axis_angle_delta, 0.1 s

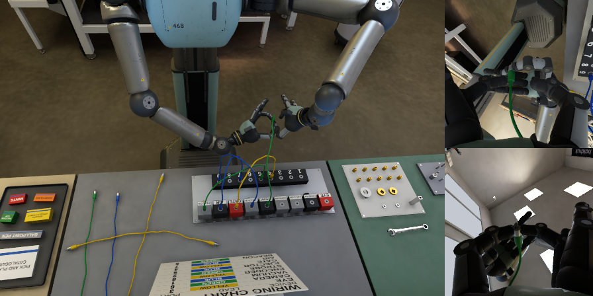R 300 300 230, -29 91 31, -89 -38 27, 6, tips 0 -15 127, 23 86 142, 0 9 130, -23 78 145. L 335 303 252, -52 -29 -80, 82 -42 -38, 31, tips 0 25 129, 23 -103 129, 0 -24 131, -23 -103 129. Base. Camera 974 -16 1049, -56 10 -83, 10 99 5

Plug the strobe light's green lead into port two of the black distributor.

right position: 0.0 0.0 0.0; gripper: 0.0; thumb: 0.0 1.5 -0.9; index: 0.0 0.1 0.0; middle: 0.0 -2.4 -1.9; ring: 0.0 0.0 0.0
left position: -0.7 -0.4 -0.3; gripper: 3.1; thumb: 0.0 0.0 0.0; index: 0.0 0.0 0.0; middle: 0.0 0.0 0.0; ring: 0.0 0.0 0.0
base: 0.0 0.0 0.0
